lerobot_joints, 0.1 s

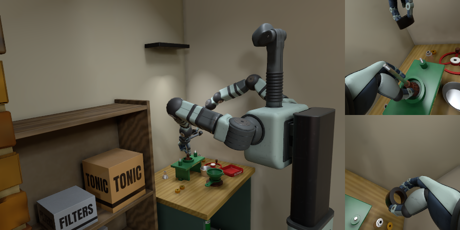R joints 126 15 27 76 15 -15 -9, 668 -134 241, -1 27 -96, 100 1 -1, 45, tips 14 12 104, 20 69 105, 5 70 105, -8 37 47. L joints 109 15 51 88 26 7 -22, 588 1 140, -6 -27 -96, -97 24 0, 19, tips 12 -17 104, 13 -62 105, 5 -36 63, -8 -34 55. Torso joints 760. Base. Camera -462 957 639, 76 -62 -18, -64 -77 -5
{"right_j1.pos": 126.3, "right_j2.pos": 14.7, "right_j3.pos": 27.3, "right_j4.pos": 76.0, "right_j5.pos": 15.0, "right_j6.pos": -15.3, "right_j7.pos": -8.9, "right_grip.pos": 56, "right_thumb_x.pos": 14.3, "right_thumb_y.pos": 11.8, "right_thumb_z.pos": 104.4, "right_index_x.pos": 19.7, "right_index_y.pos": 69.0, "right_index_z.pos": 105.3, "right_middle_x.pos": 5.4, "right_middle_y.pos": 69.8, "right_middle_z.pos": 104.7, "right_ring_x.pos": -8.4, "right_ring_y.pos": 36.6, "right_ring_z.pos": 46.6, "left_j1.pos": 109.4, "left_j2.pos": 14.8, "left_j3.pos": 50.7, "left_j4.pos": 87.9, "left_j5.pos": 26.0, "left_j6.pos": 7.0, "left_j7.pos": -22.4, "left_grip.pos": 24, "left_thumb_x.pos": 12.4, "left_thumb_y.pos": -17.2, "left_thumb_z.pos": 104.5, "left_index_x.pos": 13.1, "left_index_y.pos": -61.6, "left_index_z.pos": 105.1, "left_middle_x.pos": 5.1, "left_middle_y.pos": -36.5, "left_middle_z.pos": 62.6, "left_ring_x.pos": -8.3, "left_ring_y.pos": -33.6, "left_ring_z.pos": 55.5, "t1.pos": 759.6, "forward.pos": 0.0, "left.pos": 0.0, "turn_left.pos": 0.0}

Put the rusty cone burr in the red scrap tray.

{"right_j1.pos": 126.4, "right_j2.pos": 14.8, "right_j3.pos": 27.3, "right_j4.pos": 76.1, "right_j5.pos": 15.0, "right_j6.pos": -15.3, "right_j7.pos": -8.9, "right_grip.pos": 37, "right_thumb_x.pos": 15.5, "right_thumb_y.pos": 33.4, "right_thumb_z.pos": 100.0, "right_index_x.pos": 19.1, "right_index_y.pos": 55.9, "right_index_z.pos": 103.5, "right_middle_x.pos": 5.3, "right_middle_y.pos": 62.5, "right_middle_z.pos": 103.4, "right_ring_x.pos": -8.3, "right_ring_y.pos": 36.2, "right_ring_z.pos": 46.6, "left_j1.pos": 108.3, "left_j2.pos": 14.8, "left_j3.pos": 50.0, "left_j4.pos": 87.5, "left_j5.pos": 24.8, "left_j6.pos": 7.5, "left_j7.pos": -23.3, "left_grip.pos": 24, "left_thumb_x.pos": 12.6, "left_thumb_y.pos": -17.7, "left_thumb_z.pos": 104.3, "left_index_x.pos": 13.0, "left_index_y.pos": -61.8, "left_index_z.pos": 105.1, "left_middle_x.pos": 5.1, "left_middle_y.pos": -36.5, "left_middle_z.pos": 62.9, "left_ring_x.pos": -8.3, "left_ring_y.pos": -33.6, "left_ring_z.pos": 56.1, "t1.pos": 759.7, "forward.pos": 0.0, "left.pos": 0.0, "turn_left.pos": 0.0}
